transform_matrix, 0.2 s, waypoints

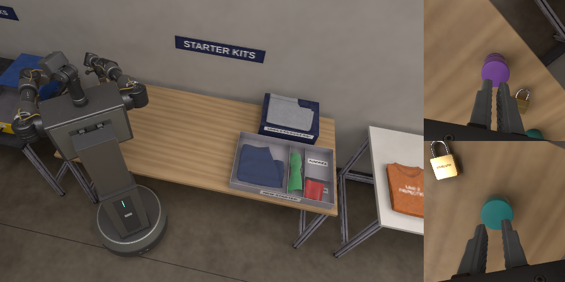R 679 -156 113, 0 0 -100, 100 -9 0, 18. L 551 27 123, 0 0 -100, 100 -8 0, 8. Base. Camera -1048 -66 1681, 50 -29 -81, -45 -89 5
right matrix: 0.086 0.996 -0.004 0.679 0.996 -0.086 -0.003 -0.156 -0.004 -0.003 -1.000 0.113; gripper: 0.018
left matrix: 0.083 0.997 0.000 0.551 0.997 -0.083 -0.005 0.027 -0.005 0.000 -1.000 0.123; gripper: 0.008
base: 0.000 0.000 0.000

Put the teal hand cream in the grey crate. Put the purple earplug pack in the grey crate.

right matrix: 0.089 0.996 -0.004 0.679 0.996 -0.089 -0.005 -0.156 -0.005 -0.004 -1.000 0.112; gripper: 0.016
left matrix: 0.070 0.998 -0.001 0.551 0.998 -0.070 -0.002 0.027 -0.002 -0.001 -1.000 0.122; gripper: 0.006
